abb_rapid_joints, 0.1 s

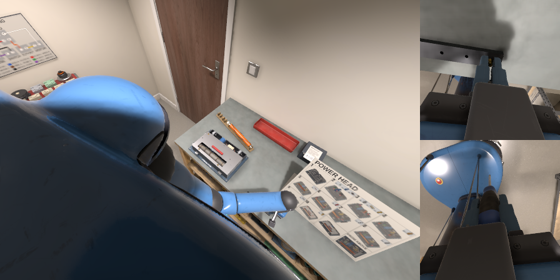R joints 4 -42 108 0 -66 1, 139 -220 798, 0 0 -100, -9 -100 0, 30. L joints -43 13 73 0 -87 43, 399 -80 856, 0 0 -100, 1 -100 0, 8. Torso joints 814. Base. Head 44 56. Camera 81 49 1728, 40 39 -83, 69 -72 0
T_ROB_R: MoveAbsJ [4.1,-42.2,108.0,0.1,-65.7,0.8], vmax, fine, tool0;
T_ROB_R: g_MoveTo 29.8;
T_ROB_L: MoveAbsJ [-42.8,13.3,73.5,0.0,-86.6,43.2], vmax, fine, tool0;
T_ROB_L: g_MoveTo 7.9;
Set_torso [814.4];
Set_base [0.0,0.0,0.0];
Set_head [43.9,56.1];

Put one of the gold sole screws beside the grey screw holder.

T_ROB_R: MoveAbsJ [4.0,-42.2,108.0,0.1,-65.8,0.9], vmax, fine, tool0;
T_ROB_R: g_MoveTo 0.1;
T_ROB_L: MoveAbsJ [-42.7,13.4,72.9,0.0,-86.1,43.2], vmax, fine, tool0;
T_ROB_L: g_MoveTo 21.9;
Set_base [0.0,-0.2,0.0];
